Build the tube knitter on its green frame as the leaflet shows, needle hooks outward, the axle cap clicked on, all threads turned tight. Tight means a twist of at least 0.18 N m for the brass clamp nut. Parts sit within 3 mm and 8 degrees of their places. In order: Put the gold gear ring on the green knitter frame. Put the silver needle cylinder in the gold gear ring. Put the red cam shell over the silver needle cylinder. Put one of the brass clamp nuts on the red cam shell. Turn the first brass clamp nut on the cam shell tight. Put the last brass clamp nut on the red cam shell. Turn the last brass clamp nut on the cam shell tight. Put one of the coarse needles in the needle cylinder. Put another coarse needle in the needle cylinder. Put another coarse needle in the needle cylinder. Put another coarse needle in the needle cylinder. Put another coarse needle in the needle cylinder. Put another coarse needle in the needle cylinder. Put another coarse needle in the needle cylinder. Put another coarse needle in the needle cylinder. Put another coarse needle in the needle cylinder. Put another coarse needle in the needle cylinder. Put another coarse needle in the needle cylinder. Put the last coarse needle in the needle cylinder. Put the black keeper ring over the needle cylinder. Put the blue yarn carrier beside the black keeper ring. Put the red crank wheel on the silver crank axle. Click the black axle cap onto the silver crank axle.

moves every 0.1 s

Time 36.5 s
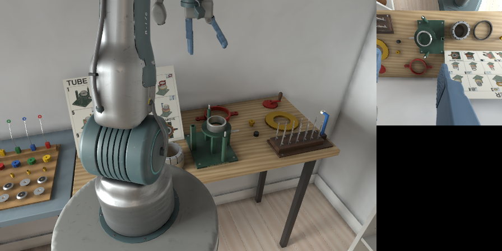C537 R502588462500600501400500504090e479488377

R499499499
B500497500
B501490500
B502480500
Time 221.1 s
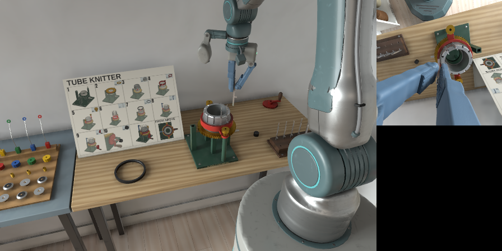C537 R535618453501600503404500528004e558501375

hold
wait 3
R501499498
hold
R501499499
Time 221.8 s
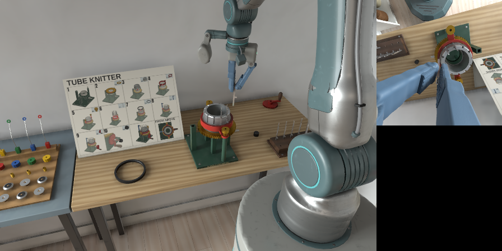C537 R536618453501600503404500528004e558501375

hold
R501499499
R499501499
R494504500
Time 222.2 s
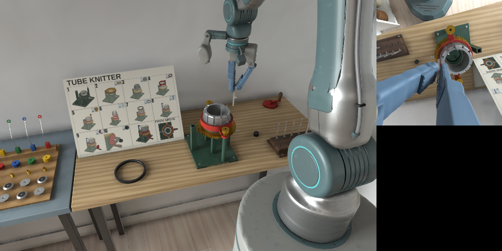C537 R535618453501600503404500528004e558501375

R492509501
R494513501500499500500
R498515500
R500514499
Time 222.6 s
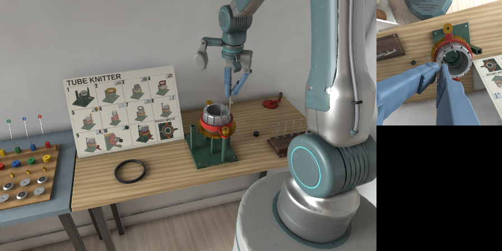C537 R533625454501600503404500527004e556503379

R500515498
R500518499
R500522499
R501523499
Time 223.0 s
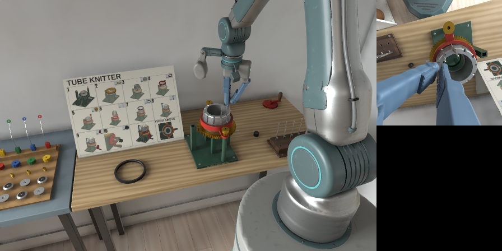C537 R533632454501600503404500527004e554505384

R501521499501499500500
R501517500
R501511499500499500500
hold
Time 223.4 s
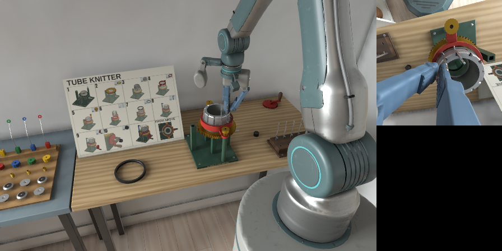C537 R533640454501600503403500526004e553507389

hold
hold
R500499499500500500511
hold
hold
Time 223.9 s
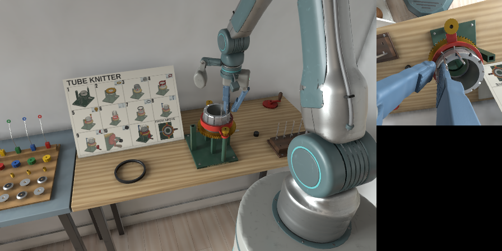C537 R533640454501600503403500526016e553507389

hold
R501498499
R500493499
R499485500
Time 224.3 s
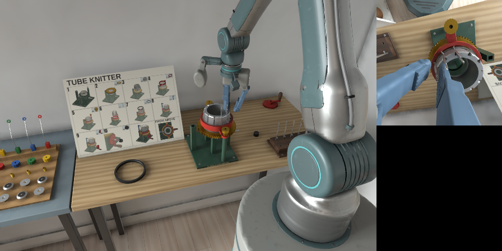C537 R532638454501600503403500526017e553507388

R499472500
R503463499500501500500
R516465498500506500500
R531476499500513500500
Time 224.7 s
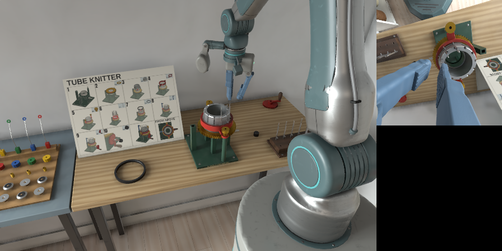C537 R534626454501600504404500529017e556503380

R546493499499518501500
R554507499499521500500
R558514499500523500500
R559515498500524499500
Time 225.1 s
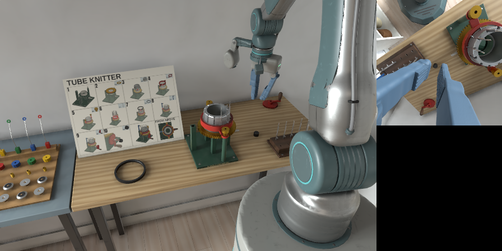C537 R559628455500600502419499559017e563502380

R560515498500524499500
R559514498499524499500
R559515498499524500500
R559515499500524499500
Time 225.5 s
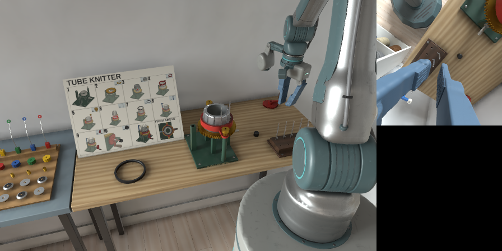C537 R584635455500600500445500583017e572504386

R559516499500524499500
R556517499500523499500
R545526498500518499500
R532535499500513499500
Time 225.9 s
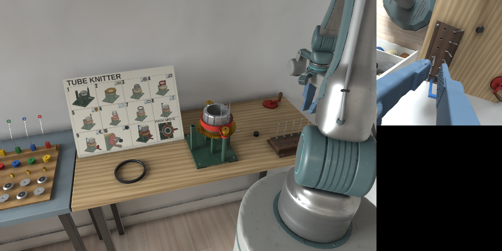C537 R605644455500600500472500596017e582509393

R516540499500507499500
R505539499
R500535498
R499529497
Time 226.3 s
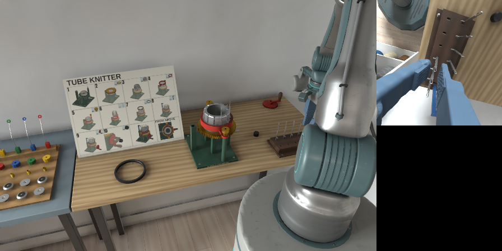C537 R608660455500600500476500597017e588517404

R499522496
R499515497
R500507498
hold
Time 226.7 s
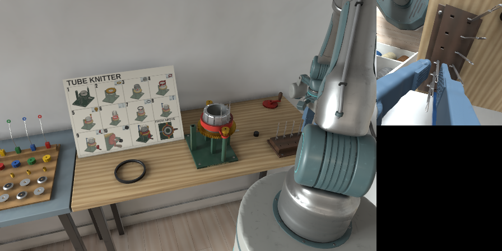C537 R608666455500600500476500597017e590521408

hold
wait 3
R498499499
hold
R498498500
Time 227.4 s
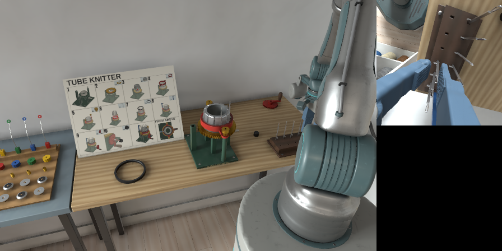C537 R608666455501600500476500597017e590520408

hold
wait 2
R500499498
R500499497500500500483
hold
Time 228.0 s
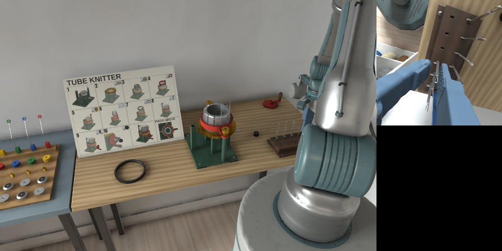C537 R608666454500600500476500597017e590520408

R499499499
hold
hold
hold
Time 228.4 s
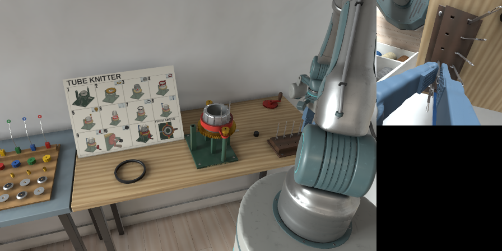C537 R608666454500600500476500597004e590520408

hold
hold
R499498499
R499492499
R499483499
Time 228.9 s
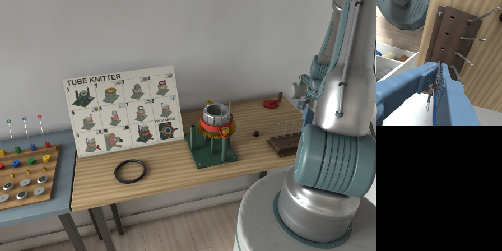C537 R608665454500600500476500597004e589520407

R499469499
R499456499
R496444500500498500500
R491439501500495500500
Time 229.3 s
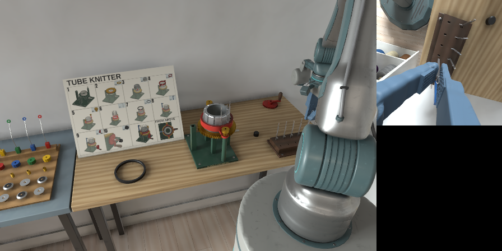C537 R607648454501600500475500597004e585511396

R480441502500489500500
R470448503500482500500
R458460504500474500500
R451470505500469500500
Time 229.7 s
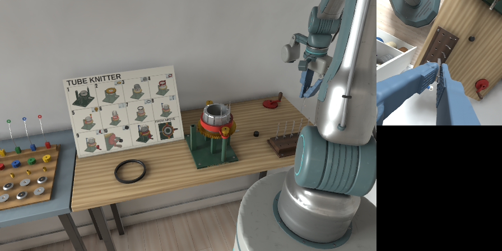C537 R596626455501600501451500587004e576503382

R446478506500467500500
R445482506500466501500
R444485506500465501500
R444485506500465501500
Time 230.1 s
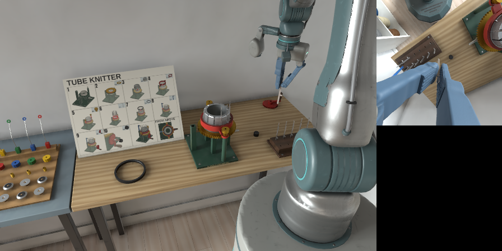C537 R573618457502600502416500554004e568501377

R444484506500465501500
R444484505501465501500
R445485506501466501500
R448488505500468502500
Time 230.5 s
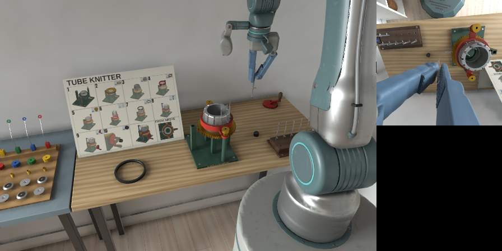C537 R550612459501600503400501507004e562501375

R457500505500473502500
R468513503500480501500
R483519501500489501500
R494516500
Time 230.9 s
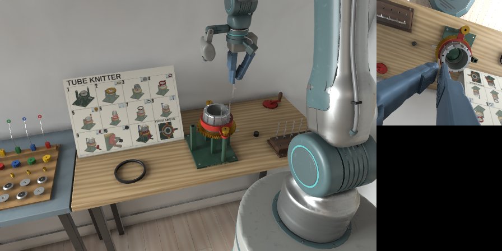C537 R536615460499600503403500477004e558503380

R500509499
hold
hold
hold
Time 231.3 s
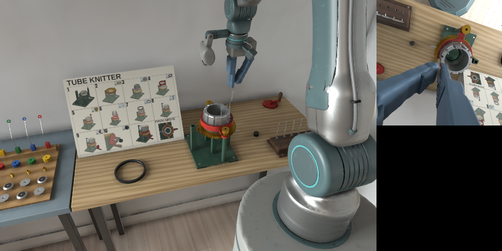C537 R535618460498600503403499477004e557503381

hold
R501499499
R502499498
hold
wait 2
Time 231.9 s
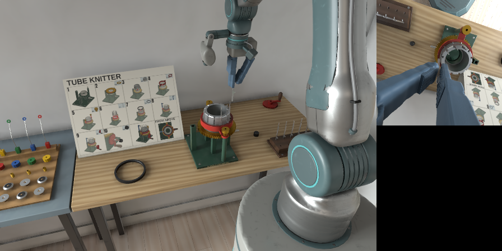C537 R536618460498600503403499477004e558503381

R496502498500499500500
R493507497500498500500
R493512497500498499500
R496515497
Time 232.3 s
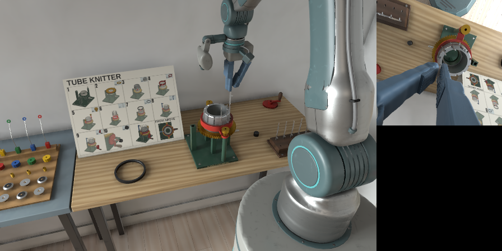C537 R533622460499600503403500474004e556504382

R499514498
R500514498
R500516499
R500520499
